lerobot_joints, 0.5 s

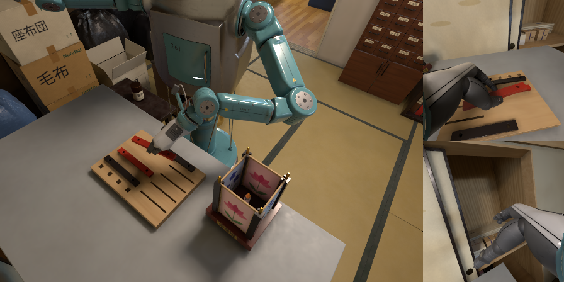R joints 96 57 -42 131 33 -104 113, 525 -292 481, 85 26 -45, 44 -83 36, 96, tips 15 -12 123, 21 106 124, 4 106 125. L joints 59 46 -58 117 47 -56 75, 518 88 103, -2 -58 -82, -100 3 0, 7, tips 16 -32 124, 15 -63 125, 6 -44 64. Torso joints 265. Base. Camera 868 434 690, -59 -26 -77, -43 90 3
{"right_j1.pos": 95.6, "right_j2.pos": 56.9, "right_j3.pos": -41.9, "right_j4.pos": 131.5, "right_j5.pos": 33.2, "right_j6.pos": -103.5, "right_j7.pos": 113.2, "right_grip.pos": 100, "right_thumb_x.pos": 15.0, "right_thumb_y.pos": -12.0, "right_thumb_z.pos": 123.1, "right_index_x.pos": 21.2, "right_index_y.pos": 105.6, "right_index_z.pos": 124.2, "right_middle_x.pos": 4.0, "right_middle_y.pos": 106.3, "right_middle_z.pos": 125.3, "left_j1.pos": 58.7, "left_j2.pos": 46.4, "left_j3.pos": -58.0, "left_j4.pos": 117.2, "left_j5.pos": 46.6, "left_j6.pos": -56.4, "left_j7.pos": 74.9, "left_grip.pos": 7, "left_thumb_x.pos": 15.7, "left_thumb_y.pos": -32.0, "left_thumb_z.pos": 123.9, "left_index_x.pos": 15.2, "left_index_y.pos": -63.1, "left_index_z.pos": 125.3, "left_middle_x.pos": 6.3, "left_middle_y.pos": -44.1, "left_middle_z.pos": 64.0, "t1.pos": 264.7, "forward.pos": 0.0, "left.pos": 0.0, "turn_left.pos": 0.0}

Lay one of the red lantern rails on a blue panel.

{"right_j1.pos": 95.6, "right_j2.pos": 56.9, "right_j3.pos": -42.0, "right_j4.pos": 131.5, "right_j5.pos": 33.1, "right_j6.pos": -103.5, "right_j7.pos": 113.2, "right_grip.pos": 100, "right_thumb_x.pos": 15.0, "right_thumb_y.pos": -12.0, "right_thumb_z.pos": 123.1, "right_index_x.pos": 21.2, "right_index_y.pos": 105.6, "right_index_z.pos": 124.3, "right_middle_x.pos": 4.0, "right_middle_y.pos": 106.3, "right_middle_z.pos": 125.3, "left_j1.pos": 61.2, "left_j2.pos": 58.2, "left_j3.pos": -48.6, "left_j4.pos": 125.9, "left_j5.pos": 47.5, "left_j6.pos": -68.4, "left_j7.pos": 90.2, "left_grip.pos": 0, "left_thumb_x.pos": 16.2, "left_thumb_y.pos": -37.9, "left_thumb_z.pos": 122.5, "left_index_x.pos": 16.3, "left_index_y.pos": -58.7, "left_index_z.pos": 123.9, "left_middle_x.pos": 6.2, "left_middle_y.pos": -44.0, "left_middle_z.pos": 63.9, "t1.pos": 264.6, "forward.pos": 0.0, "left.pos": 0.0, "turn_left.pos": 0.0}
